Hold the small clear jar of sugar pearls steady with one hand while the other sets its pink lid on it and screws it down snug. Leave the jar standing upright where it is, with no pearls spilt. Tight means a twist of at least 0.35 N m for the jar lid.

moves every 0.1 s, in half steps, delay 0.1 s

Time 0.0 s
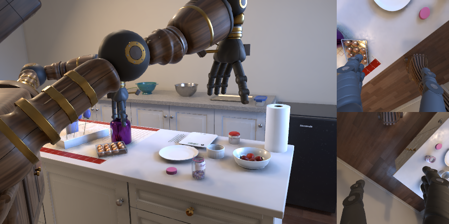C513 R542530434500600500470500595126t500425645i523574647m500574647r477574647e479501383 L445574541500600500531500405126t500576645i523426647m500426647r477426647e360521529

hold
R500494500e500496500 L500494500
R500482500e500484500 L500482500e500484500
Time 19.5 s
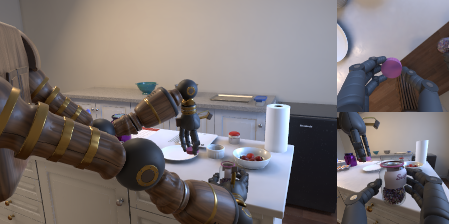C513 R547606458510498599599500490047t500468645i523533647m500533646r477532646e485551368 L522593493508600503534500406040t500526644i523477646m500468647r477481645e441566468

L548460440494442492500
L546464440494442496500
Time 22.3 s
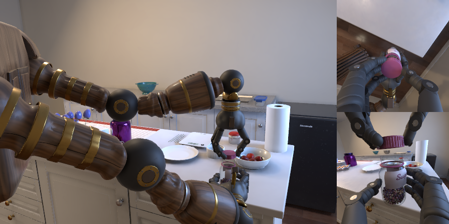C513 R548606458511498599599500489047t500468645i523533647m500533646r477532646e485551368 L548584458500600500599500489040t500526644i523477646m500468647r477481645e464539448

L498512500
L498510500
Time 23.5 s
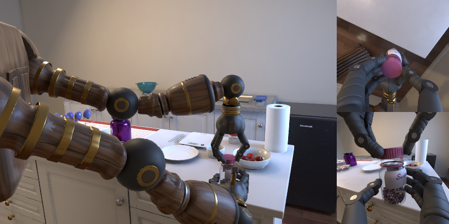C513 R548606458511498599599500489047t500468645i523533647m500533646r477532646e485551368 L548588458498600499599502489040t500526644i523477646m500468647r477481645e464538449

L496498494
L494498498
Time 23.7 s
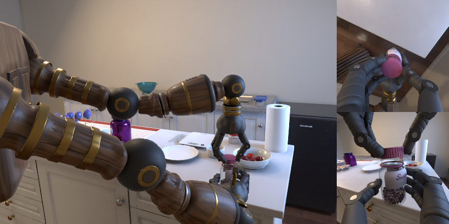C513 R548606458511498599599500489047t500468645i523533647m500533646r477532646e485551368 L548587458498600499599502489040t500526644i523477646m500468647r477481645e465537449

R496498502 L492500504
R498498502 L494502506
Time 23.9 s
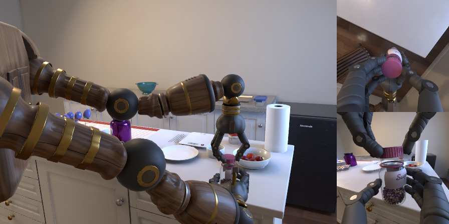C513 R548606458510498599599500490047t500468645i523533647m500533646r477532646e485551368 L548587458498600499599502489040t500526644i523477646m500468647r477481645e464538449

L500502506
L504502504
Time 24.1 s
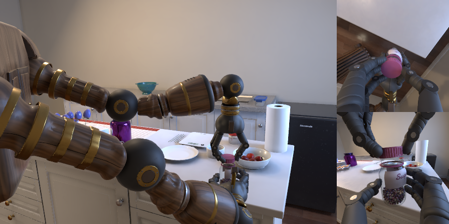C513 R547606458510498599599500490047t500468645i523533647m500533646r477532646e485551368 L548587458498600498599502489040t500526644i523477646m500468647r477481645e464539449

L506500502
Rt500528491m500484497r500484497 L504500496t500475491m500522495r500510497
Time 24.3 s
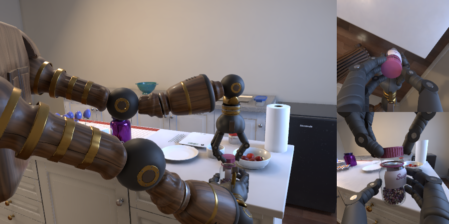C513 R548606458510498599599500490047t500468645i523533647m500533646r477532646e485551368 L548587459498600498599502489040t500526644i523477646m500468647r477481645e465538449

L502498492
L498498492
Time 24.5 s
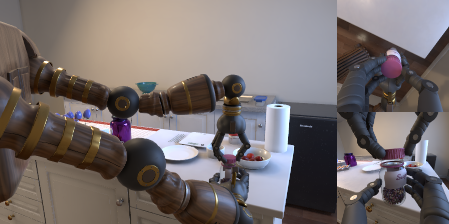C513 R548606458510498599599500490047t500468645i523533647m500533646r477532646e485550368 L549588458498600498599502489040t500526644i523477646m500468647r477481645e465537450

L494500494
L494502500
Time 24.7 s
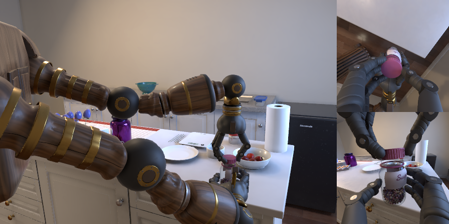C513 R548606458510498599599500490047t500468645i523533647m500533647r477532647e485551368 L549588458498600498599502489040t500526644i523477646m500468647r477481645e465537449

L496502502
R498496500 L498498502
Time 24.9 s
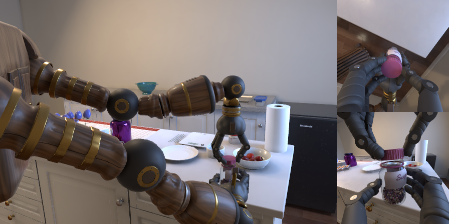C513 R548606458511498599599500489047t500468645i523533647m500533647r477532647e485551368 L548588458498600498599502489040t500526644i523477646m500469647r477482645e464538449

hold
R502500504 L500500504
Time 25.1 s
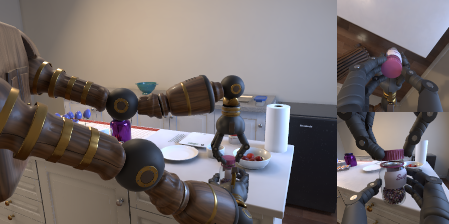C513 R547606458511498599599500489047t500468645i523533647m500533647r477532647e485551368 L548588458498600498599502489040t500526644i523477646m500469647r477482645e464538449

hold
hold
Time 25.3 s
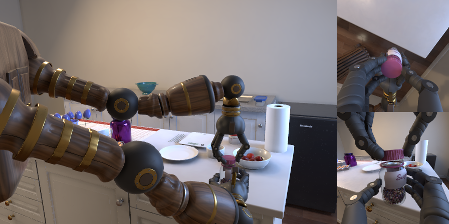C513 R548606458510498599599500489047t500468645i523533647m500533647r477532647e484552368 L548588458498600498599502489040t500526644i523477646m500469647r477482645e464538449

hold
hold
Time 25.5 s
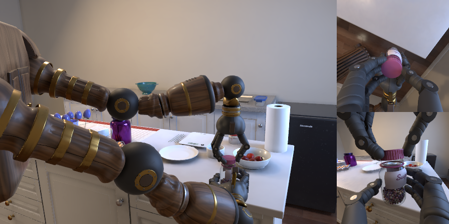C513 R548606458510498599599500490047t500468645i523533647m500533647r477532647e484552368 L548588458498600498599502489040t500526644i523477646m500469647r477482645e464538449

hold
hold
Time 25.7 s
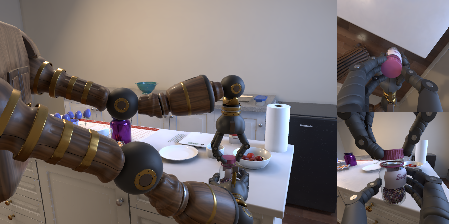C513 R548606458510498599599500490047t500468645i523533647m500533647r477532647e484552368 L548588458498600498599502489040t500526644i523477646m500469647r477482645e465538449

L500504498
L498508496500502500500
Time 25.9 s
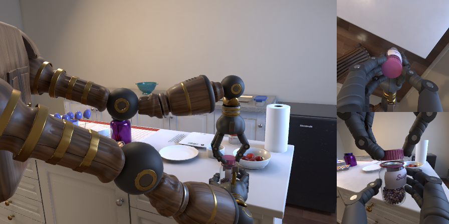C513 R548606458510498599599500490047t500468645i523533647m500533647r477532647e484552368 L548588458498600498599502489040t500526644i523477646m500469647r477482645e465538449

L498504498500510500500
L498500498500522500500
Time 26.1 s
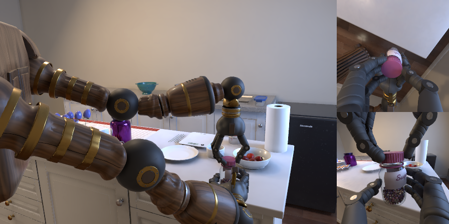C513 R548606458510498599599499489047t500468645i523533647m500533647r477532647e485551368 L548589458498600498599502488040t500527644i523478646m500469647r477482645e464538449

L498500498500544498500
L496500498498568498500
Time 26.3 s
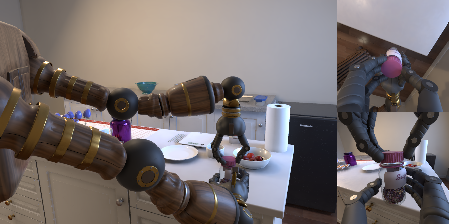C513 R548606458511498599599499489047t500468645i523533647m500533647r477532647e485551368 L548589458498600499597502476040t500527644i523478646m500469647r477482645e465538449

L496500498498584498500
L496500500498594498500
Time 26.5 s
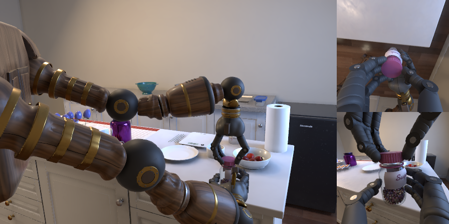C513 R548606458511498599599499489047t500468645i523533647m500533647r477532647e485551368 L548589458498600499586501449040t500527645i523478646m500469647r477483645e464539449

L496500500496598498500
L496500500496600498500
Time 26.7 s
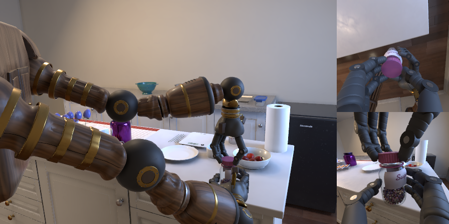C513 R548606458511498599599499489047t500468645i523533647m500533647r477532647e485551368 L548589458498600499562501421040t500527645i523478646m500469647r477483645e464539449

L494500500498600498500
L494498500498600498500
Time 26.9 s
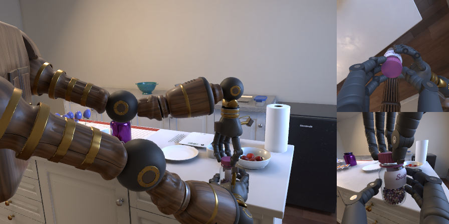C513 R548606458510498599599499490047t500468645i523533647m500533647r477532646e485551368 L547589459498600499528500404040t500527645i523478646m500469647r477483645e464540449

L496500498496600498500
L498502500496598498500
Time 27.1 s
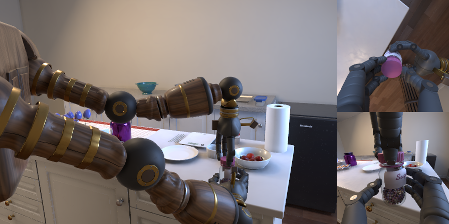C513 R547606458510498599599499489047t500468645i523533647m500532647r477532646e485550368 L547589459498600499490499401040t500527645i523478646m500469647r477483645e463540449

L498502500496598498500
L498500502496600500500
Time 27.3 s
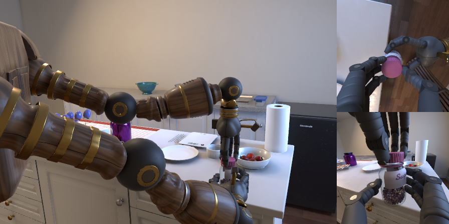C513 R548606458511498599599499489047t500468645i523533647m500532647r477532646e485550368 L547589459499600499454498411040t500527645i523478646m500469647r477483645e463541449

L496500502498600500500
L496500502498598500500
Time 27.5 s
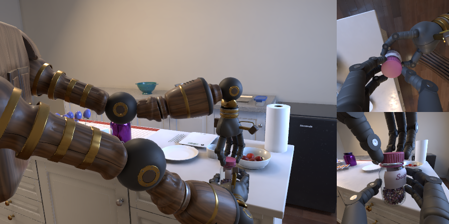C513 R548606458511498599599500489047t500468645i523533647m500532647r477532646e485550368 L547590459498600499424498435040t500527645i523478646m500469647r477483645e463541449

L496500502496598500500
L498500504496600500500
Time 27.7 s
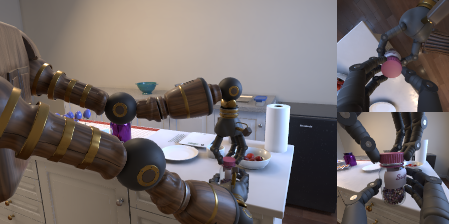C513 R548606458511498599599500489047t500468645i523533647m500532647r477532646e485550368 L547590459499600499405498468040t500527645i523478646m500469647r477483645e463541449

L500500504498600500500
L500500504498598500500
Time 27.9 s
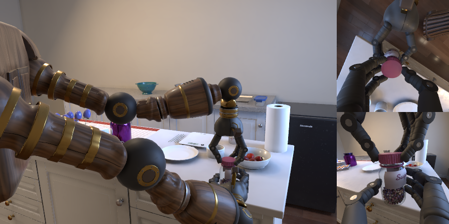C513 R548606458511498599599500489047t500468645i523533647m500532647r477532646e485550368 L547590460499600499400499506040t500527645i523478646m500469647r477483645e463541449

L500500502498598500500
L500500500498600500500
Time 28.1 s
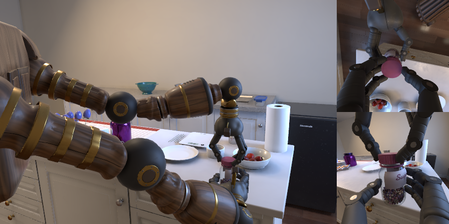C513 R548606458511498599599500489047t500468645i523533647m500532647r477532646e485550368 L547590460499600498409500542040t500527645i523478646m500469647r477483645e463541450

L500500500498600500500
R498498498 L500500498500598500500
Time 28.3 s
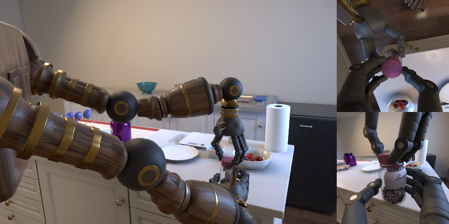C513 R548606458511498599599500489047t500468645i523533647m500532647r477532646e485550368 L548590460499600498432501573040t500527645i523478646m500469647r477483645e464540450

L500500500500592500500
L500500502500582500500
